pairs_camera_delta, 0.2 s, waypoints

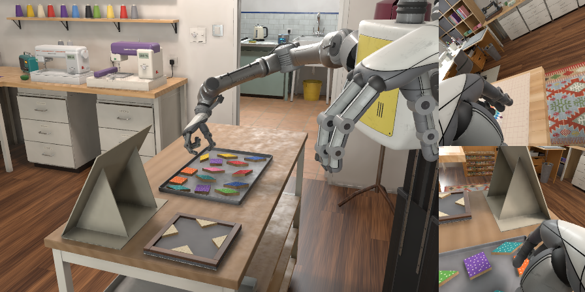R -61 23 1516, 32 95 -4, -84 26 -48, 26, tips 15 21 122, 17 79 123, 7 47 80, -11 43 71. L 180 6 473, 1 94 35, 99 -6 13, 104, tips 9 10 133, 25 -112 135, 7 -113 135, -11 -113 131. Base. Camera 651, 0 -94 -35

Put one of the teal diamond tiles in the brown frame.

R: position x=+6 y=+38 z=+16 rotation rx=-1.0 ry=-3.5 rz=+1.5 grip=+1 thumb thumb_x=+0 thumb_y=+0 thumb_z=+1 index index_x=-1 index_y=+2 index_z=+1 middle middle_x=+0 middle_y=+0 middle_z=+0 ring ring_x=+0 ring_y=+0 ring_z=+0 | L: position x=+0 y=+0 z=+0 rotation rx=+0.0 ry=+0.0 rz=-0.1 | base forward=+0 left=+0 turn_left=+0.0
